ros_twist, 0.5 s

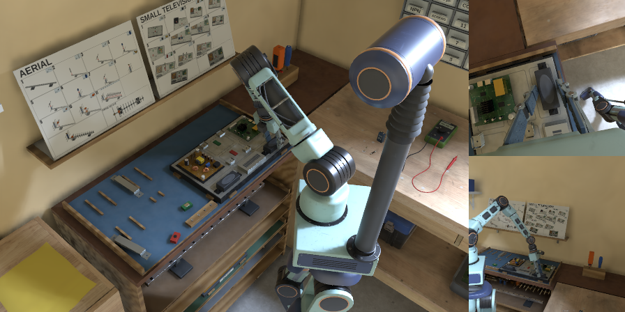R 193 -510 65, -18 -29 -94, -84 54 -1, 47. Base. Camera 173 936 1299, 9 -73 -68, -99 -14 1

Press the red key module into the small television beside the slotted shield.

twist: {linear: {x: 0.067, y: 0.113, z: 0.055}, angular: {x: 0.08, y: -0.03, z: 0.08}}
gripper: {position: 0.034}
cmd_vel: {linear: {x: 0.000, y: 0.000}, angular: {z: 0.000}}
